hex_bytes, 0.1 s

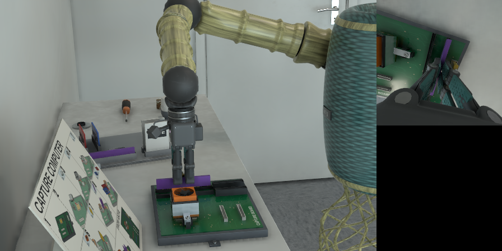R -31 568 1334, -1 100 0, -12 0 99, 6. Camera 626, -1 31 95, 100 3 0

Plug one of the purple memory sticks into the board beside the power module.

80080180D800800800FFA
